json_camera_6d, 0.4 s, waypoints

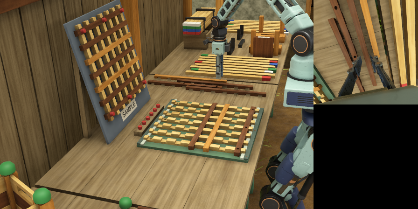R 333 -162 2210, 6 91 41, 37 -40 84, 32. Base. Camera 873, -6 -91 -42
{"arm": {"position": [0.333, -0.162, 2.210], "rotation": [-0.927, -0.103, 0.361, 0.371, -0.404, 0.836], "gripper": 0.032}, "base": [0.000, 0.000, 0.000]}

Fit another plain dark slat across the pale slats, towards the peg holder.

{"arm": {"position": [0.334, -0.120, 2.229], "rotation": [-0.927, -0.102, 0.361, 0.371, -0.405, 0.836], "gripper": 0.032}, "base": [0.000, 0.000, 0.000]}
